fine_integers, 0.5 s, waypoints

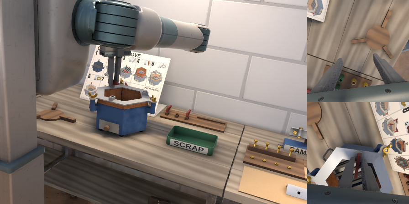R 515 -10 180, 1 1 -100, 86 -51 0, 18. L 454 295 187, 0 0 -100, -87 -50 0, 82. Base. Camera -647 -620 589, 88 31 -35, 37 -92 11
51476,-952,18029,-27227,-15579,-206,1803,45355,29488,18687,27156,-15779,30,8155,0,0,0

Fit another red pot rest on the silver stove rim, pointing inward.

53246,-3673,22492,-25597,-18066,-76,1803,45349,29492,18692,27165,-15783,21,8155,11,5,1
